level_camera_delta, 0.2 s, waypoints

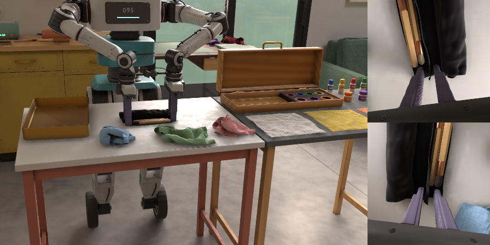R -212 604 1630, -1 100 5, 29 5 -96, 22. L -30 604 1697, -1 100 5, -28 -5 96, 22. Base. Camera 618, 1 35 94, 100 -3 0

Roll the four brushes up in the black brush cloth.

R500498500500500500500 L500497499 B500500500
